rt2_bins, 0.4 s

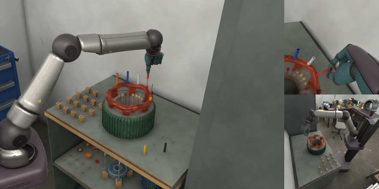R 689 162 284, -1 5 -100, 64 77 3, 0, tips 15 36 124, 16 56 125, 6 45 65, -10 42 58, -22 41 52. Base. Camera 18 -918 951, 43 72 -54, 88 -47 7

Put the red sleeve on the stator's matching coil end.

0 128 128 122 128 128 128 255 128 128 128 128 128 128 128 128 128 128 128 128 128 128 128 128 128 128
